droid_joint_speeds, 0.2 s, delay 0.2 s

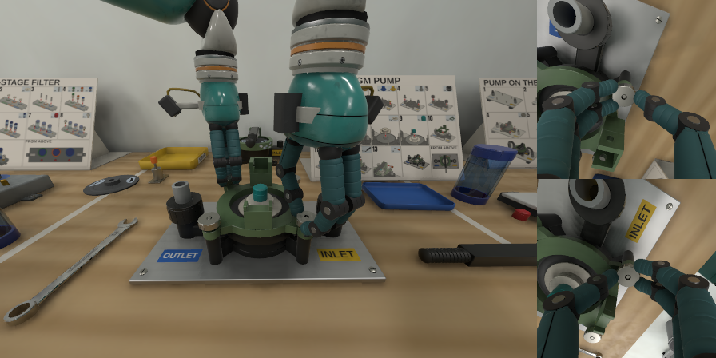R joints 96 44 -81 113 -89 80 58, 380 -46 84, 1 1 -100, -86 -50 -1, 16, tips 0 -17 145, 12 16 146, -12 16 146. L joints 99 42 -87 86 -82 78 79, 499 73 84, -1 -1 -100, 96 27 -1, 16, tips 0 16 145, 12 -17 146, -12 -16 146. Torso joints 478. Base. Head 0 25. Camera 201 0 214, 91 0 -42, 0 -100 0

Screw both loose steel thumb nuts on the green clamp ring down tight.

[0.01, 0.01, -0.01, 0.00, 0.03, -0.01, 2.11, 0.99, 0.000, -0.005, 0.003, 0.000, 0.005, 0.002, 0.000, 0.000, 0.000, -0.05, -0.01, 0.09, 0.02, -0.08, 0.07, -2.10, 0.99, 0.000, 0.000, 0.000, 0.000, 0.000, 0.000, 0.000, 0.007, -0.003, -0.001, 0.000, 0.000, 0.00, 0.00, 0.00]
